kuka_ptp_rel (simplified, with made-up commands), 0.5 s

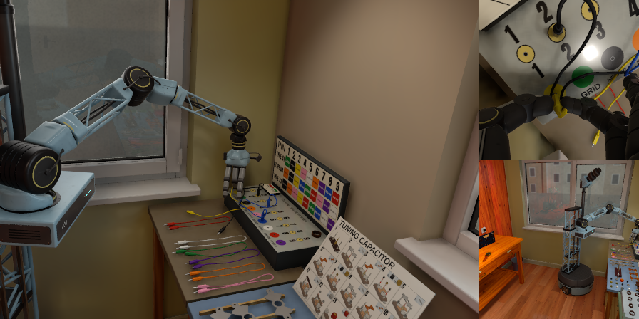R joints -67 67 -48 67 43 64 126, 687 564 867, 6 -9 -99, -25 -96 7, 6, tips 0 -18 158, 30 98 175, 0 11 162, -30 95 176. Torso joints 502. Base. Camera 609 -1118 1631, 4 93 -35, 100 -2 8

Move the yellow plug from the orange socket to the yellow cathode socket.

PTP_REL {A1 0.39, A2 0.29, A3 0.51, A4 -0.07, A5 0.37, A6 -0.40, A7 -0.26}
GRIP(0.0)
